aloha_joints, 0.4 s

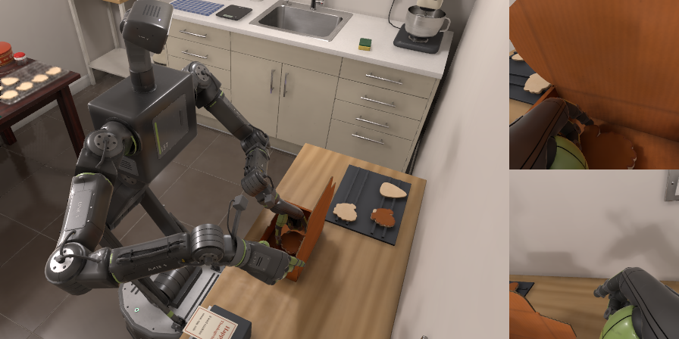R joints 64 63 -52 100 85 -51 53, 563 -230 242, 8 70 -71, 99 -12 0, 57, tips 15 -4 124, 15 93 127, 6 43 74, -10 40 66, -22 39 60. L joints 42 12 -62 100 0 -92 109, 522 -9 31, 29 -36 -88, -78 -63 0, 53, tips 15 -1 125, 15 -93 125, 6 -44 64, -10 -42 57, -22 -42 52. Torso joints 445. Base. Camera 724 -776 1012, -30 68 -66, 90 43 3
[0.727, 0.209, -1.086, 1.745, 0.006, -1.608, 1.905, 0.55, 0.015, -0.001, 0.125, 0.015, -0.093, 0.125, 0.006, -0.044, 0.064, -0.010, -0.042, 0.057, -0.022, -0.042, 0.052, 1.117, 1.092, -0.904, 1.739, 1.486, -0.892, 0.925, 0.59, 0.015, -0.004, 0.124, 0.015, 0.093, 0.127, 0.006, 0.043, 0.074, -0.010, 0.040, 0.066, -0.022, 0.039, 0.060, 0.445, 0.000, 0.000, 0.000]

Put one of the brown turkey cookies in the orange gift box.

[0.720, 0.209, -1.089, 1.735, -0.001, -1.595, 1.908, 0.61, 0.014, 0.004, 0.125, 0.015, -0.097, 0.125, 0.006, -0.045, 0.065, -0.010, -0.043, 0.057, -0.022, -0.042, 0.053, 1.117, 1.092, -0.904, 1.738, 1.487, -0.892, 0.924, 0.59, 0.015, -0.003, 0.124, 0.015, 0.098, 0.125, 0.006, 0.043, 0.074, -0.010, 0.041, 0.066, -0.021, 0.039, 0.060, 0.445, 0.000, 0.000, 0.000]
